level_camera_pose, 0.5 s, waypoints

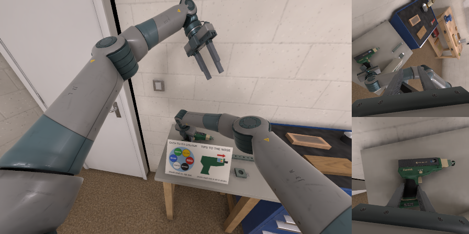R 87 598 612, 20 93 30, 83 0 -56, 42. L 162 119 515, 48 80 -37, 55 -60 -58, 50. Base. Camera 634, 0 55 83, 100 0 0
R522650403520593530583500444042 L541530379548580463555440442050 B500500500

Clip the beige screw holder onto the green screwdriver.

R522651403520593531583500445032 L541530378
